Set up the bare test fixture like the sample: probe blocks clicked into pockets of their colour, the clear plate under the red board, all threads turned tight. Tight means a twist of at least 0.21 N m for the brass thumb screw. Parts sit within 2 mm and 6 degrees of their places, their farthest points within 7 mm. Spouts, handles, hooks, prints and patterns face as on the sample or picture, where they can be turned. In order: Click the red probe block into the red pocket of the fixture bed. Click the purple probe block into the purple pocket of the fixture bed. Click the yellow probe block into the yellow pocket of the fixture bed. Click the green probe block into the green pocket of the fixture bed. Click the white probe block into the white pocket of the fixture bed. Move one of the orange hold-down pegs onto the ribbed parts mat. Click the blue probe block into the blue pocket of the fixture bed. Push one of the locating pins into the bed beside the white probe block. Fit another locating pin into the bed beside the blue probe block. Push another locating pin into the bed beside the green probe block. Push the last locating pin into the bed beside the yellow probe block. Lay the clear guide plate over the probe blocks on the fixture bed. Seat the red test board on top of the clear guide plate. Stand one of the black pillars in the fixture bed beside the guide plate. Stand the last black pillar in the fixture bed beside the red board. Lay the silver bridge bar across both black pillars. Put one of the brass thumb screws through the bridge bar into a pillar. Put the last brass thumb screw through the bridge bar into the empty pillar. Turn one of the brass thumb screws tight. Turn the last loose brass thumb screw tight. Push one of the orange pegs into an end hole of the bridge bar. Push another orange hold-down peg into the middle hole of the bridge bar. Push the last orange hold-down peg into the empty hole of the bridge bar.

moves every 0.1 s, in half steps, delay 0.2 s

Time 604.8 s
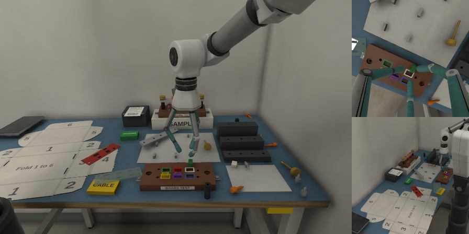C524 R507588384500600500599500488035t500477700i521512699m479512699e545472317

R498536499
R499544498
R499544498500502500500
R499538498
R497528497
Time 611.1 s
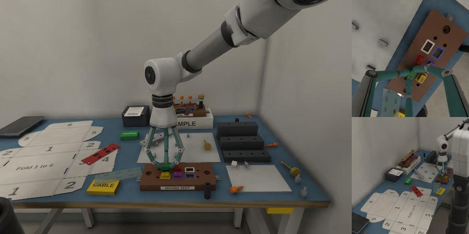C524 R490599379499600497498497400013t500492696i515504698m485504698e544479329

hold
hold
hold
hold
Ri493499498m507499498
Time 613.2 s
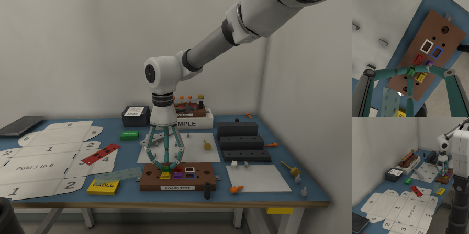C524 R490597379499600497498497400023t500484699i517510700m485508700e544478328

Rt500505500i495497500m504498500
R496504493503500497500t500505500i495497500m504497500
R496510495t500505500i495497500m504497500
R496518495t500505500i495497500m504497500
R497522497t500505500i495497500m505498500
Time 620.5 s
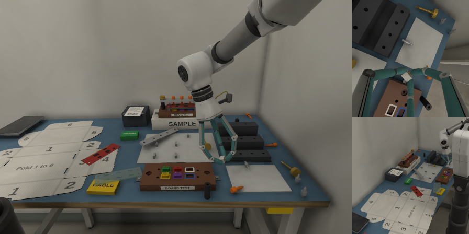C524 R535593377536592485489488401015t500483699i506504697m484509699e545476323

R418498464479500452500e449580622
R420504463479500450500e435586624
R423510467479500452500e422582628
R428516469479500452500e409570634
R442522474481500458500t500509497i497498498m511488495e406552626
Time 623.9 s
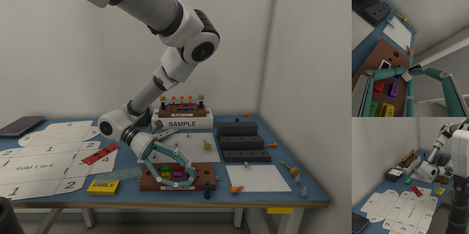C524 R509598364582543462477465409018t500482699i507504697m483510699e511505379

Rt500494500i507504501m495502500
Ri511506502m496502500
Rt500497500i510506502m498501500
Ri507504501
hold
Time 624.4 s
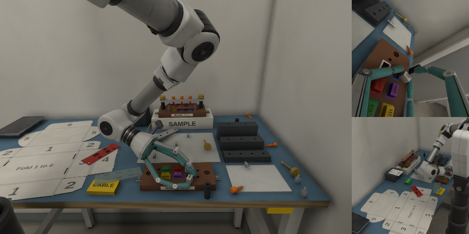C524 R509598364582543462477465409033t500475699i516509698m478512700e511505379

hold
R496490499503500503500
R492482500504500505500m501500500
R492472500506500513500t500504499i495497499m506497498
R494464500507498523500t500501500i500500501m501500500
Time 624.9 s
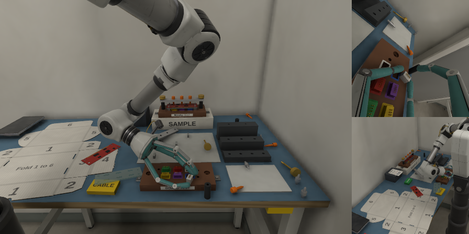C524 R509598364582544463477465409036t500475699i521512699m478512700e511504379

R499460498510498533500t500503499i496497499m505497499
R503460497514498540500t500498501i502501501m498501501
R507464494515498543500
R508466493516496545500m497502501
R508470493516496545500
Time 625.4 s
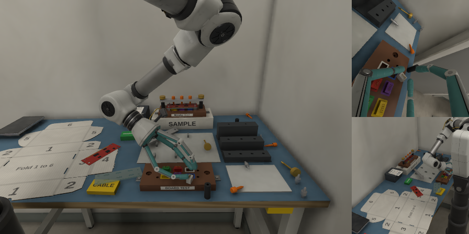C524 R508592364572561467485468407031t500477699i519511699m482510699e521494373

R508474493516496547500
R510478493518496547500
R510480493518496547500
R510484493518494545500
R510486493518494545500
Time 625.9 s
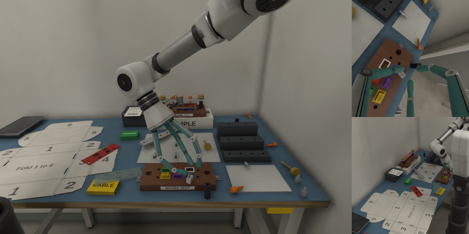C524 R509589364548585477497476403034t500476700i520512700m480512700e538480350

R512490492520494544500
R512492492520494544500
R512496492520496544500
R511496495518496540500
R510498497516496533500
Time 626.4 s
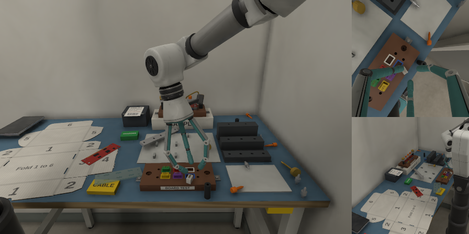C524 R510588363519598490507489401034t500476700i520512700m480512700e545471317

R506498498513496523500
R502498499508498514500
hold
hold
hold
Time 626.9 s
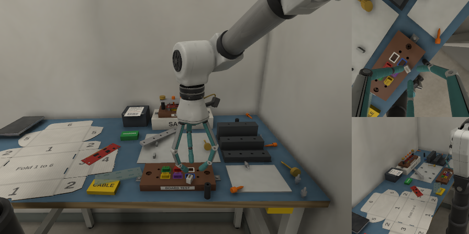C524 R510588364500600500510500401034t500476700i520512700m480512700e544468298

hold
R497510497
R497520497
R497536497
R498544499
R498544499500502500500
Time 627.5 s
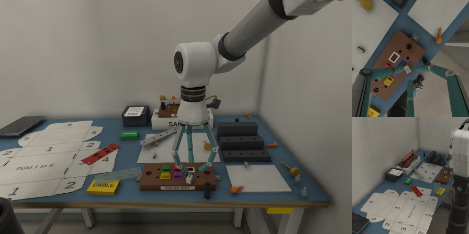C524 R510590363500600500510500400034t500476700i520512700m480512700e544468297

R498538499
R498528499
R498518499
hold
R496504499
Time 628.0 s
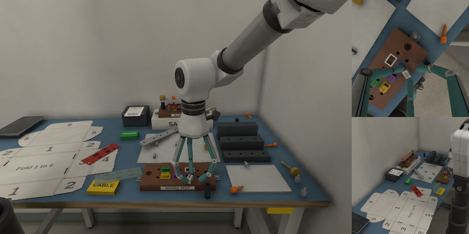C524 R510598363500600500509500400034t500476700i520512700m480512700e545469304

hold
hold
hold
Rt500503500i497498500m503498500
Rt500505500i495497500m505497500
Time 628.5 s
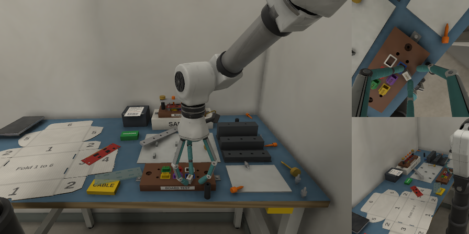C524 R510600364500600500509500400034t500476700i520512700m480512700e545470305

Rt500505500
Rt500505500i495497500m505497500
Rt500501500i499500500m501499500
Rt500504499i495497498m506496498
Rt500508497i490495496m511493495
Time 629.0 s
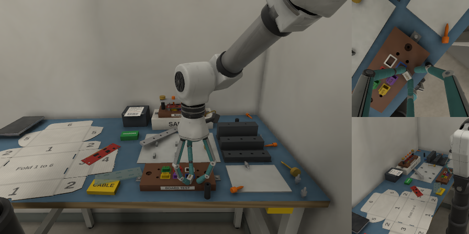C524 R510600364500600500509500400023t500481700i514508700m484510700e545470305

Rt500511496i487493495m514491494
R498496499t500511496m511490495
R498490499500502500500t500511497m509487496
R498484499500506500500m509486496
R497478503500514500500t500509498i499499500m507487497
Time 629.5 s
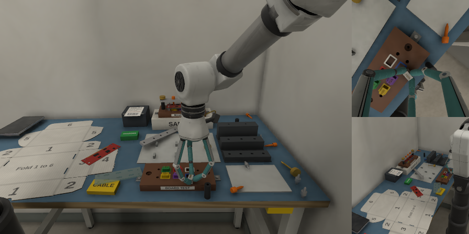C524 R510600364500600500509500400012t500483699i504503696m489511698e545470305

R495474506502522499500t500507498i501500500m505488497
R497476509502532499500
R495480512502540499500t500508498m506488497
R496486514502546499500i499499500
R495488518502548499500
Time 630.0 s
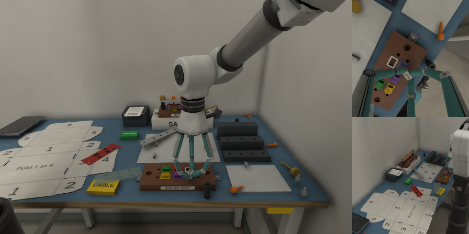C524 R510596365500600501495501400013t500483699i505503696m487510699e545469303

R495490518500550500500t500509497i498499500
R495490518500550500500m508488496
R495494518502548499500t500510497
R495494518502548499500m509487495
R495496518502548499500
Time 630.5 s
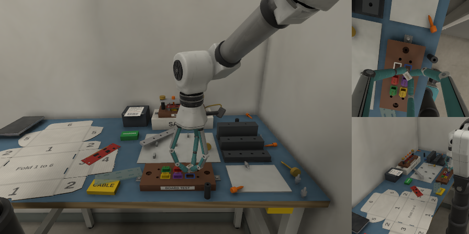C524 R509594369500600501462501408013t500483699i504503696m486509700e545469305

R495498518502550501500i498499499
R495498518502548501500
R495500518502548501500m510486495
R494500516502548501500
R494504514502548501500i497499499
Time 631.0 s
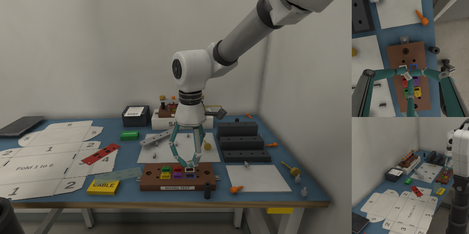C524 R509594373500600503433502426013t500483699i504502696m486509700e545470307

R495510510501542502500t500510497
R496516507500534500500m511485495
R497518505500522500500t500511497m511485494
R496518501500514500500
hold
